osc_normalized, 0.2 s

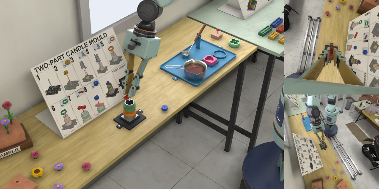R 822 232 157, 21 29 -93, 80 -60 -1, 14. Camera 658 1598 1253, 6 -77 -63, -100 -9 0

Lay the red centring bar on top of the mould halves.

[0.000, 0.000, -0.003, 0.001, -0.007, 0.000, 0.89]
